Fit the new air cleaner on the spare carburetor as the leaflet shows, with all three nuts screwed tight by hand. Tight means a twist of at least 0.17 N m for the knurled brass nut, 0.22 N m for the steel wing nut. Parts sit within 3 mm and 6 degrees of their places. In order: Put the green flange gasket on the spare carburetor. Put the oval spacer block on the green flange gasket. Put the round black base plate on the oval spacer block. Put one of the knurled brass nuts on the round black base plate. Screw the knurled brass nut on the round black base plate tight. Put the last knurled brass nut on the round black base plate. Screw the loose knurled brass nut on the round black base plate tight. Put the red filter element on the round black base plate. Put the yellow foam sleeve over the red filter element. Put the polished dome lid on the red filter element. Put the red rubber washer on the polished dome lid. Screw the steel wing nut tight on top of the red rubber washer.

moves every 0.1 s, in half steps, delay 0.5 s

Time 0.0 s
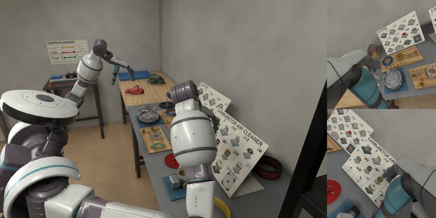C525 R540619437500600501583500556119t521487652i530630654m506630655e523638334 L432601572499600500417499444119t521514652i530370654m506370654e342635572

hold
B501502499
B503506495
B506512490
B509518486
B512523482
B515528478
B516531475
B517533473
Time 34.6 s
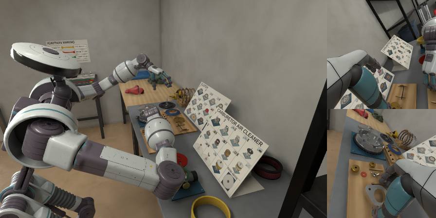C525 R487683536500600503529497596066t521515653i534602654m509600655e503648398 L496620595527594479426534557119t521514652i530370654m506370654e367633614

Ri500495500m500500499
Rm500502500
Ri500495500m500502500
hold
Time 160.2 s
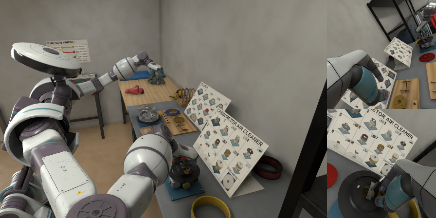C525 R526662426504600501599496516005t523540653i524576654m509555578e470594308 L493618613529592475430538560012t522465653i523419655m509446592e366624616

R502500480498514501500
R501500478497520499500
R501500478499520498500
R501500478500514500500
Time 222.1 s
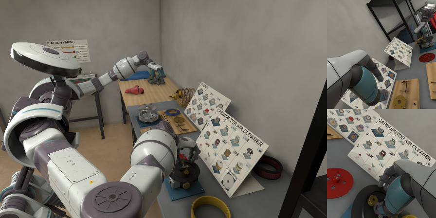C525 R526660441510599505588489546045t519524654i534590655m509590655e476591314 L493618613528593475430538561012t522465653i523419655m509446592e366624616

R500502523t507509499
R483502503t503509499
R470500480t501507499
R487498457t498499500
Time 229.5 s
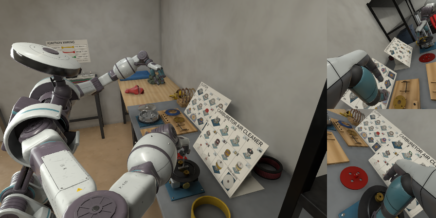C525 R520658443507599508566490574074t521494653i521623655m508554593e470591308 L493617613529593475430538561012t522465653i523419655m509446592e366624616

Rt500511500i500490500
Rt500510500i500489500
Rt500509500i500489500
Rt500508500i500489500
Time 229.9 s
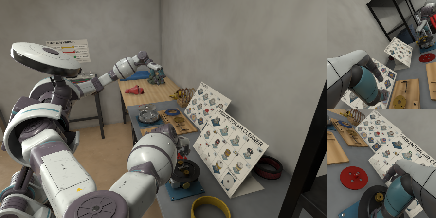C525 R520658443507599508566490574056t521507653i521613655m508554593e470591308 L493617613529593475430538561012t522465653i523419655m509446592e366624616

Rt500508500i501489500
Rt500508500i501489500
Rt500501499i500496499
Rt501513497i502486497m500500497
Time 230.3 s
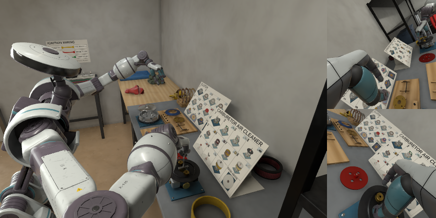C525 R520658443507599508566490574037t521520653i521600655m508554593e470591308 L493617613529593475430538561012t522465653i523419655m509446592e366624616

Rt500500501i500498500m500500501
Rt500501501i500499501m500500501
Rt500504500i500496500m500500501
Rt502520495i503481495m500500496
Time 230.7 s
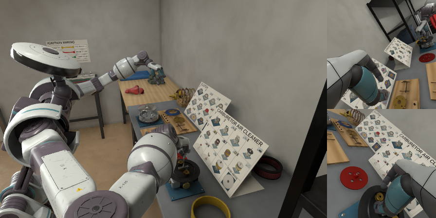C525 R520658443507599508566490574021t521530653i522587655m509554593e470591308 L493617613529593475430538561012t522465653i523419655m509446592e366624616

Rt500499500i500502500m500501500
R500506500m500500501
R500512500
R500514500i499504501
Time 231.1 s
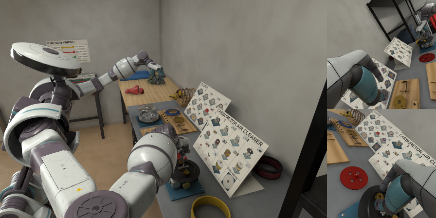C525 R520658443507599508566490574016t521532653i523583655m509554593e470591308 L493617613529593475430538561012t522465653i523419655m509446592e366624616

R500512500
hold
R500502500
hold
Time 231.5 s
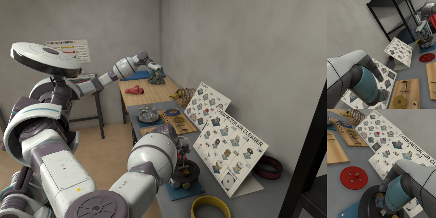C525 R520659443507599508566490574013t522535653i523582654m509555592e470592308 L493617613529593475430538561012t522465653i523419655m509446592e366624616

hold
hold
hold
R501500502
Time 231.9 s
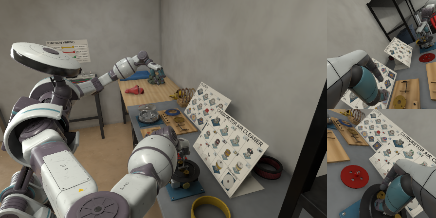C525 R520661443507599508566490574017t521532653i523584655m509554593e470592308 L493617613529593475430538561012t522465653i523419655m509446592e366624616

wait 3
Rt500504500i500497500
Rt500505500i501495500
Rt500505500
Rt500504500i501495500
Rt500499500i500495500
hold
Rt500506499i500496499
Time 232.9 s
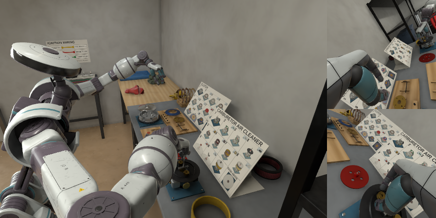C525 R520661443507599508566490574014t522534653i523583655m509554593e470592308 L493617613529593475430538561012t522465653i523419655m509446592e366624616

R500502500t501515496i502488496m500500497
Rt501517496i502485495m500499496
Rt501517495
R502500499i503485495m500500496
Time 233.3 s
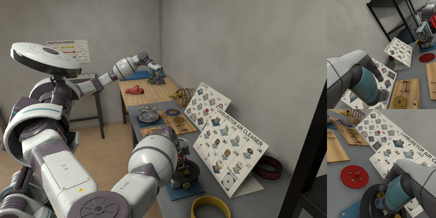C525 R520661443507599508566490574010t521535653i523577655m509554593e470592308 L493618613529593475430538561012t522465653i523419655m509446592e366624616

R505500497500502500500t502517495i503484495m500500496
R507500496500506500500t502519495i503482494m500500496
R508500493500508500500t502522493i503479492m500500496
R508500493500512500500t502526491i503476490m500500496
R509500492499516498500t502529490i504473489m500500496
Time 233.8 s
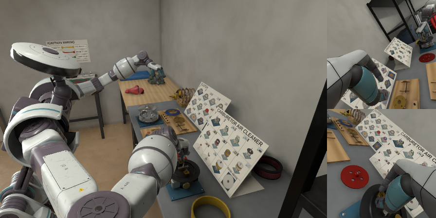C525 R520661443507599508566490574006t521539653i524576655m509553589e470592308 L493617613529593475430538561012t522465653i523419655m509446592e366624616

R509500492499514498500t503532488i505470487m500500497
Rt502534487i506469486m500501497
R509500492500504500500
Rm500502499
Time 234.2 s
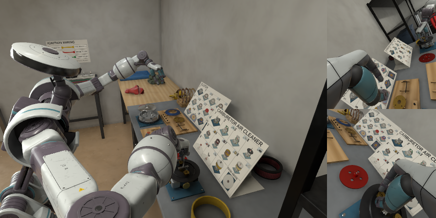C525 R520661443506599508569490572006t522539653i525575655m509554584e470592309 L493618613529592475430538561012t522465653i523419655m509446592e366624616

hold
R510500490499506498500
R509500488499512498500
R511500487499518498500
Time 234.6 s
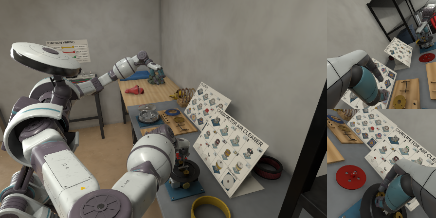C525 R520661443507600507574490567005t523539653i524575654m509555579e471592309 L493618613529592475430538561012t522465653i523419655m509446592e366624616

R511500487500522500500
R510500485500518500500e504496502
Re500496500
hold
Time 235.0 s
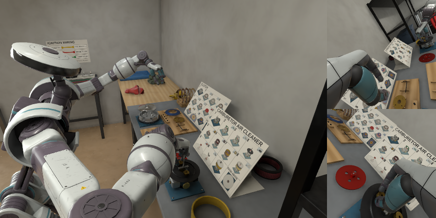C525 R520661443507600507576490565006t523539653i524575654m509556579e472592310 L493618613529592475430538560012t522465653i523419655m509446592e366624616

R510500485499502498500
hold
R510500485499506498500
R510500485499512498500
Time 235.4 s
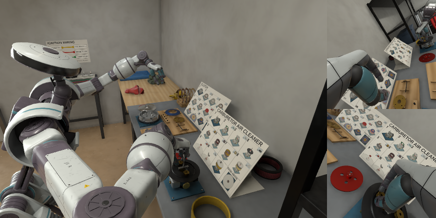C525 R520661443507600506583491556006t525539653i524575654m509556579e473592311 L493618613529592475430538560012t522465653i523419655m509446592e366624616

R509500483499514498500
R511500482499516498500
R511500482500514500500
hold
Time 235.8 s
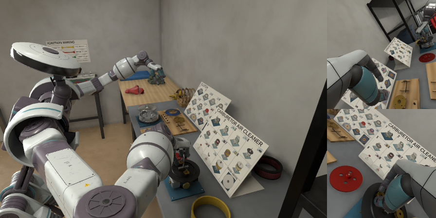C525 R520661443508600506583490555006t525539653i524575654m509556579e473592311 L493618613529592475430538560012t522465653i523419655m509446592e366624616

hold
R506500487
R504500491
R503500494
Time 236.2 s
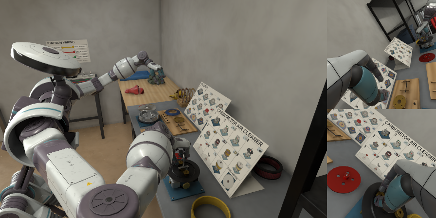C525 R520661442508599505587490548006t526539653i524575654m509556579e475592312 L493618613529592475430538560012t522465653i523419655m509446592e366624616

R502500496
R502500496
hold
hold
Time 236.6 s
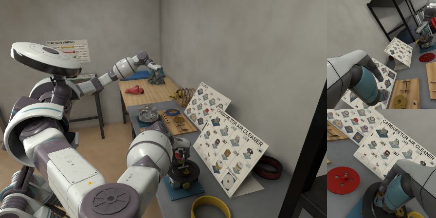C525 R520661443508600506588490547006t525539653i524575654m509556579e475592313 L493618613529592475430538561012t522465653i523419655m509446592e366624616

Rt501517495i503483495
Rt501500500i500499500
Rt500499500i500501500
hold
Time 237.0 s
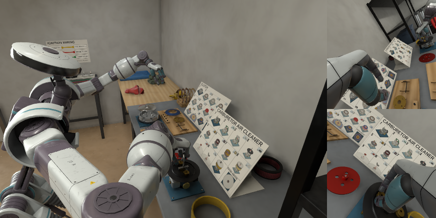C525 R520661443508600505588490546006t524539653i524575654m509556579e476592314 L493618613529592475430538561012t522465653i523419655m509446592e366624616

Rt499500499i500500499
Rt499500500
Rt499496500i499504500m500500501
Rt497495500i498506500m500499506
Rt496495499i498506500m500497507
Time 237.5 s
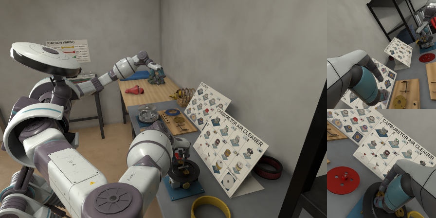C525 R520661443509600505588490546009t525537654i524578655m509556579e476592313 L493618613529593475430538561012t522465653i523419655m509446592e366624616

Rt498499500i500502500m500499509
R498498501500494500500t499501500m500500506
R498498504500480500500m500501506e491496492
R498498504500472500500m500500503
R498500501500468500500m500500503
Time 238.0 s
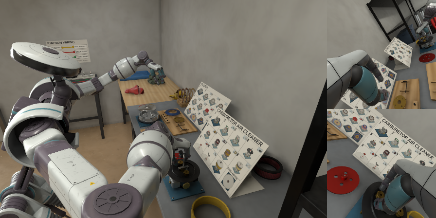C525 R521661442509600505588490546016t523532653i523583655m509555584e476592313 L493617613529593475430538561012t522465653i523419655m509446592e366624616

R497502499500468500500
R499502498501470502500
R500502500501478502500
hold
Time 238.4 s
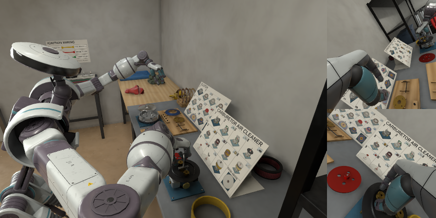C525 R520661443508599506582490556015t522533653i523583655m509554591e474591312 L493617613529592475430538561012t522465653i523419655m509446592e366624616

hold
R500500500500498500500
hold
hold
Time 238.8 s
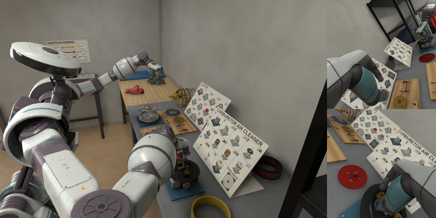C525 R520661443507600507568490572015t522533653i523583655m509554593e471592309 L493617613529593475430538561012t522465653i523419655m509446592e366624616

hold
Rt500503500i500498500
Rt500505500i500496500
hold
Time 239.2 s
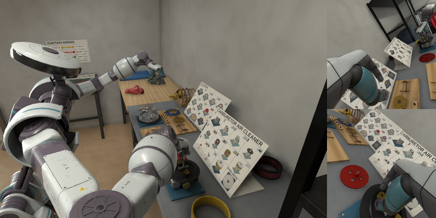C525 R520661443507600507567490574015t522533653i523583655m509554593e471592309 L493617613529593475430538561012t522465653i523419655m509446592e366624616

Rt499501500i500496500
Rt500499500i501496500
Ri501496500
Rt500501500i500501500
Rt501513497i501490497m500500498
Rt502521494i503482494m500499496
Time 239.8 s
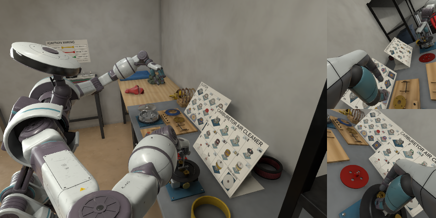C525 R520661443507600507567490574010t522536653i523580655m509554593e471592309 L493617613529593475430538561012t522465653i523419655m509446592e366624616

Rt501516496i502486496
R503500498500502500500t501515496i502486496m500500496
R506498494500506500500m500500496
R508498493500510500500t501517495i502485495m500500496
R509500492502514499500t501521493i503481493m500500496
